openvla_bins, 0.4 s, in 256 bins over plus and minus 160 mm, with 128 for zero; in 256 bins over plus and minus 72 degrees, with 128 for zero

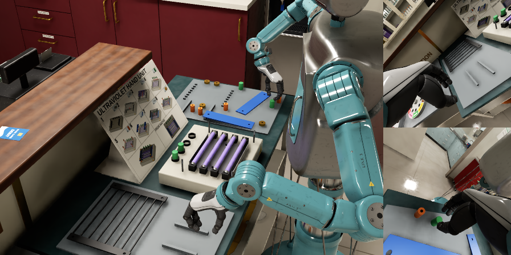R 345 -139 1981, 2 83 56, 60 44 -67, 28, tips 15 26 125, 24 68 126, 7 69 126. L 37 251 1177, 2 83 56, 94 18 -29, 30, tips 15 -24 124, 23 -69 125, 7 -70 125. Base. Camera 1070, -2 -83 -56

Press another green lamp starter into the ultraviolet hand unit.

128 139 135 128 128 128 74 128 128 128 128 128 128 128 128 128 128 128 128 128 128 128 79 128 128 128 128 128 128 128 128 128 128 128 128
